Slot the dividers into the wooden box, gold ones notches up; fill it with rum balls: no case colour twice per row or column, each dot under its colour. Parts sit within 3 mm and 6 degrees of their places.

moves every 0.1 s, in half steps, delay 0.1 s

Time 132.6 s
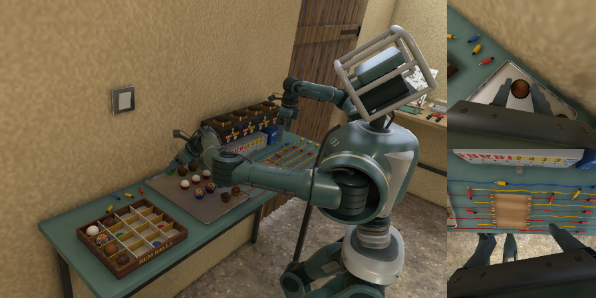C528 R579647569500600500545500589110e648610595 L465672523435575517525500597041e516621443

L461486380500490500500e476482393
L460496374500490500500e484490391
L460500374500490500500e493492393
L458500374500490500500
L460500374500490500500
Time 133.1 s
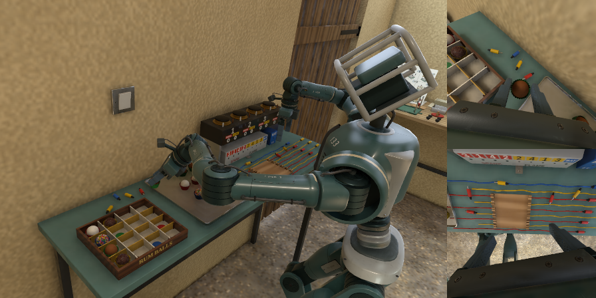C528 R579647569500600500545500589110e648610595 L455670491434574511516500599041e511617416

L460500374498490500500
L460500374498490500500
L460500374500490500500
L463504381500490500500
L467508395500490500500e523494441
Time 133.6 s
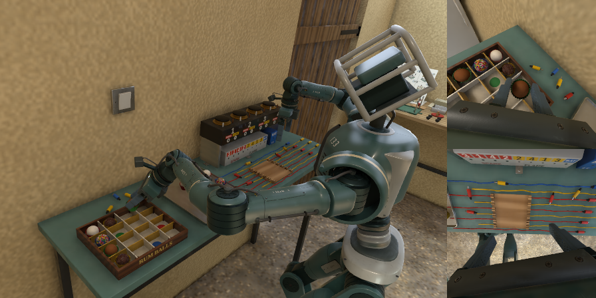C528 R579647569500600500545500589110e648610595 L444670457434575505507500600041e515617391

L475516422
L485526456500496500500
L494528483
L497514495
hold
